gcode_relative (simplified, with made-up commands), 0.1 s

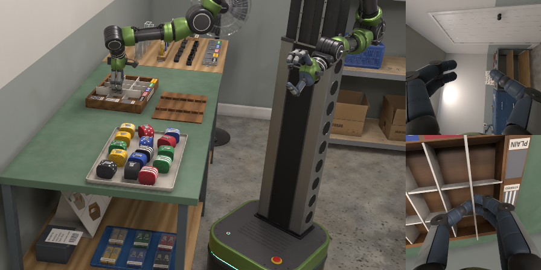R 443 -566 58, 8 7 -99, 84 53 11, 0, tips 0 -7 145, 12 6 146, -12 7 146. L 441 220 349, 99 -6 16, 17 11 -98, 55, tips 0 37 135, 12 -35 135, -12 -36 136. Base. Camera 1756 951 845, -70 -56 -44, -65 76 7

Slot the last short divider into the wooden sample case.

T1 G91 G1 X0.2 Y-0.1 Z-4.1
T2 G91 G1 X0.0 Y0.0 Z0.0 A0.0 B0.0 C0.0 S55.2
